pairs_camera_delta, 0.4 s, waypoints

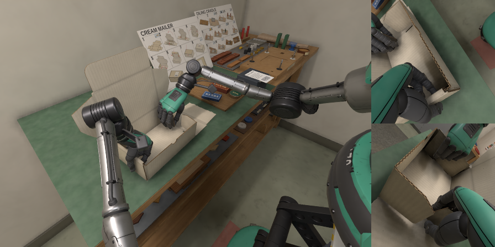R -53 1 705, -14 73 66, -64 44 -62, 4, tips 19 40 121, 20 60 124, 4 57 125, -13 55 121, -28 57 109. L -145 125 543, -23 86 45, -57 26 -78, 7, tips 15 -32 124, 16 -62 125, 6 -44 69, -10 -41 60, -21 -40 55. Base. Camera 477, -1 -76 -65

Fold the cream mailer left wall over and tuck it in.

R: position x=+2 y=+15 z=+16 rotation rx=+0.4 ry=+0.7 rz=-1.1 grip=+2 thumb thumb_x=-3 thumb_y=-2 thumb_z=+1 index index_x=+1 index_y=-1 index_z=+0 middle middle_x=+0 middle_y=-1 middle_z=+0 ring ring_x=+0 ring_y=+0 ring_z=+0 little little_x=+0 little_y=+0 little_z=+0 | L: position x=-4 y=+2 z=+1 rotation rx=+1.0 ry=+0.7 rz=-0.7 grip=-7 thumb thumb_x=+3 thumb_y=-30 thumb_z=-13 index index_x=+5 index_y=+27 index_z=-11 middle middle_x=+0 middle_y=+0 middle_z=-3 ring ring_x=+0 ring_y=+0 ring_z=-1 little little_x=+0 little_y=-1 little_z=-2 | base forward=+0 left=+0 turn_left=+0.0
